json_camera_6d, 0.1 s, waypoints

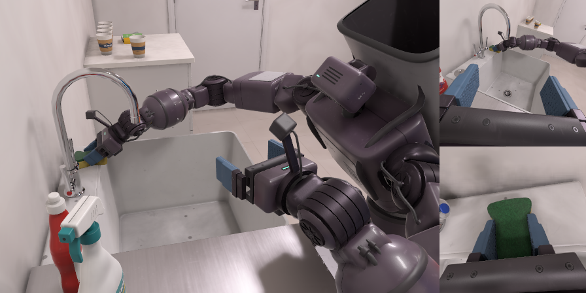R -414 29 1184, -80 60 8, -28 -48 83, 43. L 48 23 599, -54 -36 76, 84 -26 48, 94. Camera 1501, 1 -87 -50
{"right": {"position": [-0.414, 0.029, 1.184], "rotation": [-0.539, -0.639, -0.548, -0.277, -0.480, 0.832], "gripper": 0.043}, "left": {"position": [0.048, 0.023, 0.599], "rotation": [-0.029, -0.896, -0.443, 0.839, -0.263, 0.477], "gripper": 0.094}}

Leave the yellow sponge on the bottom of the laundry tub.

{"right": {"position": [-0.414, 0.030, 1.184], "rotation": [-0.540, -0.638, -0.550, -0.278, -0.482, 0.831], "gripper": 0.040}, "left": {"position": [0.048, 0.023, 0.599], "rotation": [-0.029, -0.896, -0.443, 0.839, -0.263, 0.477], "gripper": 0.094}}
